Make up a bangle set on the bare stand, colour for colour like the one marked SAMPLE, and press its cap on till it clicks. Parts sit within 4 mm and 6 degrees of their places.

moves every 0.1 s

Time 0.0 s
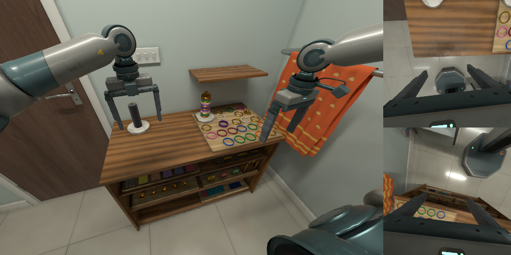C539 R580588348500600499408500462128e634494287 L453581358500600500592500539128e393537303 E477538

R500499499 L499499498
B503499504
B511498515
L499500500 B521496529
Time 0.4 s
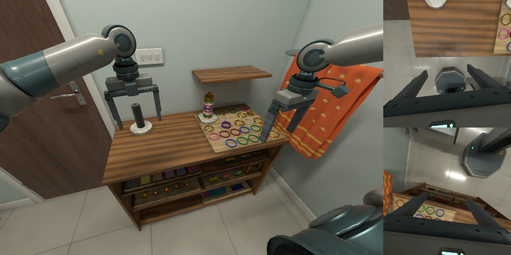C538 R579588348500600500408500462128e634494286 L453581359499600500592500539128e394538305 E477538

R497500502 B531494543
B539493554
B545493563
B549492569
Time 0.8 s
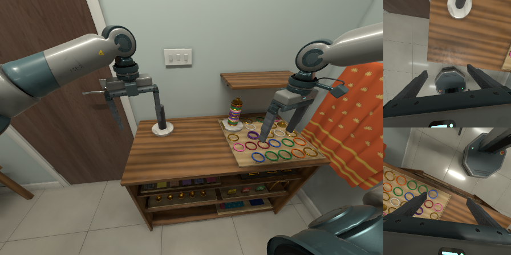C539 R579589348500600499408499462128e635494282 L453582359500600500592501539128e396538303 E477538

B551492571
B551492570
B548493567
B542494560
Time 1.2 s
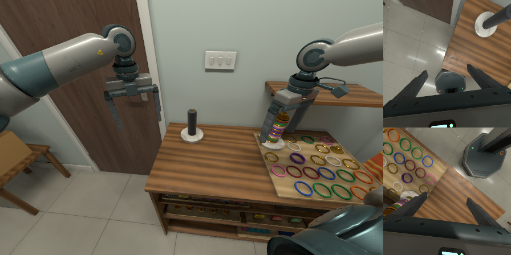C539 R579588347500600499408500462128e635493281 L453582358500600499592500539128e396537302 E477538

B535494549
B526495537
B516497523
B506499509
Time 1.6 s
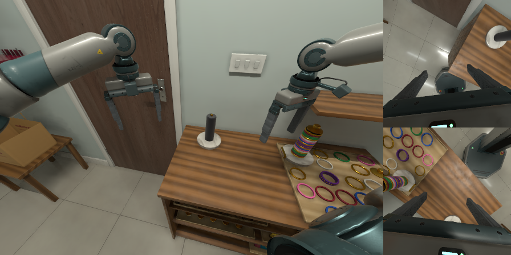C539 R580588347500600499408500462128e634493285 L454581357500600500592500539128e394537302 E477538

hold
hold
hold
hold
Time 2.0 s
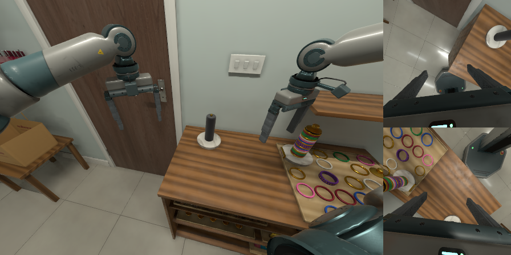C538 R580588348500600499408500462128e633494287 L453581358500600500592500539128e393537303 E477538

hold
hold
hold
hold
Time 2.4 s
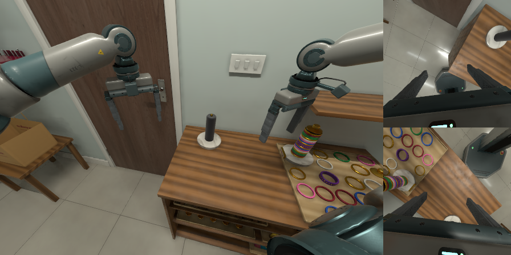C539 R580588348500600499408500462128e634494287 L453581358500600500592500539128e393538303 E477538

hold
hold
E497500
E480502
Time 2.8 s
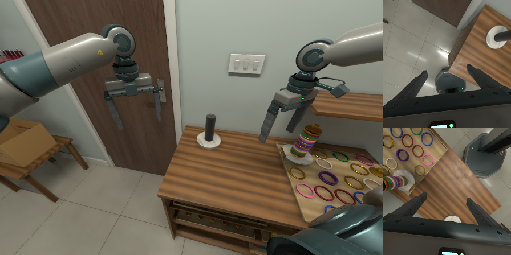C539 R579588348500600499408500461128e633494288 L452581358500600500592500539128e393537302 E477538

E450504
E416507
E391509
E380510
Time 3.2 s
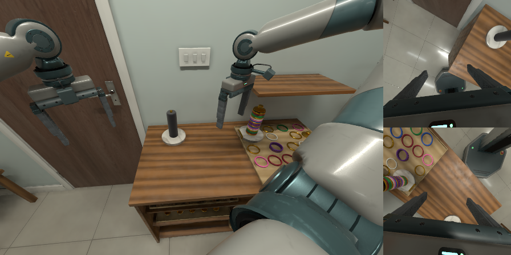C540 R532588368500600499428500431128e604493331 L410581333500600500572500569128e374537260 E456539

E387509
E410507
E444504
hold
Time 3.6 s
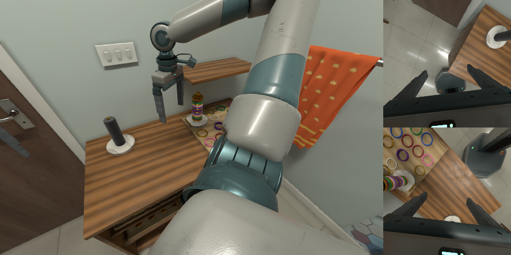C542 R480587371500600499458500409128e560492362 L379580294500600500542500591128e372536212 E435541

hold
hold
hold
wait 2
R508509505499492497500
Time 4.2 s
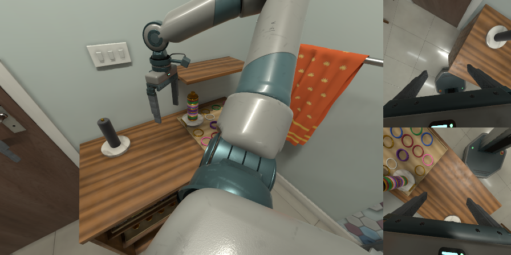C542 R477587370500600499459500409128e557492363 L378580291500600500540500591128e372536210 E434541

R516520512498483493500
R525532520498474489500
R529538525498468486460
R532542527499464484460
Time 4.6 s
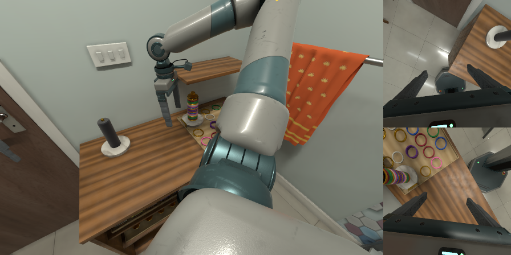C542 R484597377512599498486500401117e556500370 L378580291500600500540500591128e372536210 E434541

R533543528501462483460e478520520
R532542529503462483500
R531541530506461483500
R530540532508461484500
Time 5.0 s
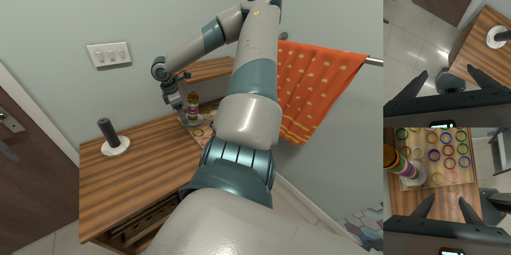C542 R495612387531595510532500405077e549507376 L378580291500600500540500591128e372536209 E434541

R530540533509461485500
R529540535511461486500
R528540535512461488500
R526539535513462490500
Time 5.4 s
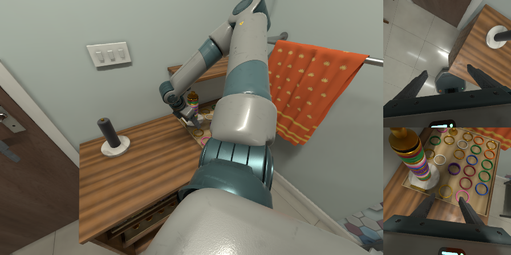C542 R506628400536586537572500431077e545512380 L378580291500600500540500591128e372536209 E434541

R524538532513465492500
R517535523510474495500
R510530513507485497500
R504519505504493499500
